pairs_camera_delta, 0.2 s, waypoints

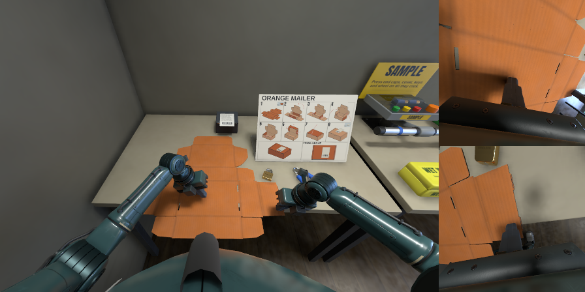R 219 223 632, -25 54 80, 97 20 16, 0. L -62 186 673, 39 63 67, 92 -25 -30, 0. Base. Head -4 43. Camera 610, 0 -73 -68

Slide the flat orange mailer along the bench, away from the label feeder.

R: position x=-5 y=+15 z=-3 rotation rx=-0.4 ry=-0.4 rz=+0.3 | L: position x=-4 y=+17 z=-6 rotation rx=-0.5 ry=-0.7 rz=+0.7 | base forward=+0 left=+0 turn_left=+0.0
